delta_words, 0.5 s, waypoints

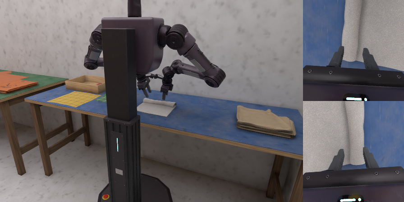R 100 480 1409, -4 91 42, 38 -38 85, 45. L -21 480 1465, 34 91 25, -37 38 -85, 45. Base. Camera 576, 0 35 94, 100 0 0

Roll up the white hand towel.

R right 9 down 9 away 19 tipnear 20 tipleft 8 open 3 L right 8 down 10 away 20 tipnear 20 tipleft 9 open 3 B500500500
